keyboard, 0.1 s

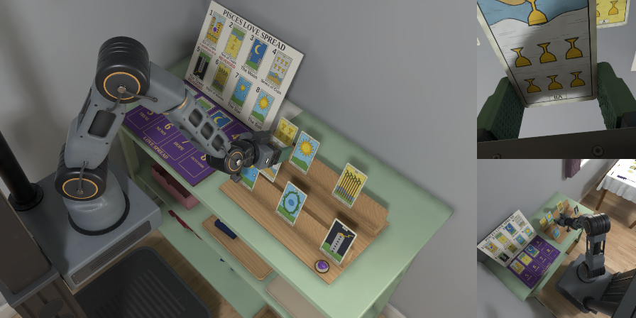R 101 915 820, 70 41 59, -66 4 75, 70. Base. Camera 1121, 0 76 64, 100 0 0

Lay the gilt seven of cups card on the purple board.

> d1 r6 w20 k2 j1 x1
